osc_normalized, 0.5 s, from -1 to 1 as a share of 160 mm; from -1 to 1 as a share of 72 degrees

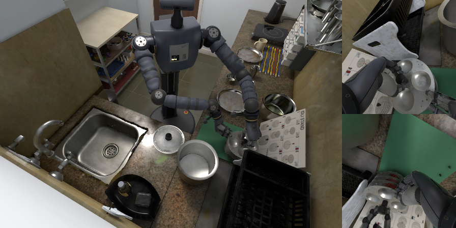R 628 181 116, 80 56 -20, -17 -12 -98, 0, tips 15 42 123, 20 53 124, 5 53 124, -12 53 122, -28 52 109. L 696 232 151, 0 1 -100, -100 4 0, 24, tips 17 -27 124, 25 -66 125, 6 -66 125, -10 -40 60, -21 -39 55. Base. Camera 1012 -303 1028, -56 16 -81, 26 96 1

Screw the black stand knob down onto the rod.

[0.000, 0.000, 0.000, 0.000, 0.000, 0.000, 1.00, 0.000, 0.000, 0.000, 0.000, 0.000, 0.000, 0.000, 0.000, 0.000, 0.000, 0.000, 0.000, 0.000, 0.000, 0.000, 0.004, 0.009, -0.001, 0.001, 0.002, -0.675, 0.81, -0.003, 0.001, 0.006, 0.000, 0.000, 0.000, 0.000, 0.000, 0.000, -0.006, -0.010, -0.012, -0.004, -0.012, -0.023, 0.000, 0.000, 0.000]
